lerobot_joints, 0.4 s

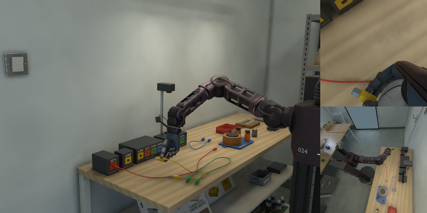R joints 12 112 -38 98 -66 46 -26, 396 -510 93, 79 19 -58, -54 -22 -81, 8, tips 12 29 104, 20 49 105, 6 50 105, -9 35 47, -18 35 43. Torso joints 572. Base. Camera 1312 395 574, -69 -70 -20, -71 70 1
{"j1.pos": 11.7, "j2.pos": 111.7, "j3.pos": -37.8, "j4.pos": 97.9, "j5.pos": -66.1, "j6.pos": 46.1, "j7.pos": -26.0, "grip.pos": 10, "thumb_x.pos": 12.3, "thumb_y.pos": 28.9, "thumb_z.pos": 104.3, "index_x.pos": 19.6, "index_y.pos": 49.1, "index_z.pos": 105.4, "middle_x.pos": 5.8, "middle_y.pos": 50.3, "middle_z.pos": 104.7, "ring_x.pos": -8.8, "ring_y.pos": 35.2, "ring_z.pos": 47.4, "little_x.pos": -18.2, "little_y.pos": 34.7, "little_z.pos": 42.6, "t1.pos": 571.7, "forward.pos": 0.0, "left.pos": 0.0, "turn_left.pos": 0.0}

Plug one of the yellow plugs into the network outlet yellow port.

{"j1.pos": 25.0, "j2.pos": 106.3, "j3.pos": -59.8, "j4.pos": 94.8, "j5.pos": -55.1, "j6.pos": 16.1, "j7.pos": -29.3, "grip.pos": 0, "thumb_x.pos": 14.3, "thumb_y.pos": 45.7, "thumb_z.pos": 98.4, "index_x.pos": 18.0, "index_y.pos": 40.0, "index_z.pos": 102.4, "middle_x.pos": 4.6, "middle_y.pos": 42.4, "middle_z.pos": 101.7, "ring_x.pos": -9.0, "ring_y.pos": 35.4, "ring_z.pos": 47.3, "little_x.pos": -17.6, "little_y.pos": 33.9, "little_z.pos": 43.2, "t1.pos": 571.7, "forward.pos": 0.2, "left.pos": -0.1, "turn_left.pos": 0.0}
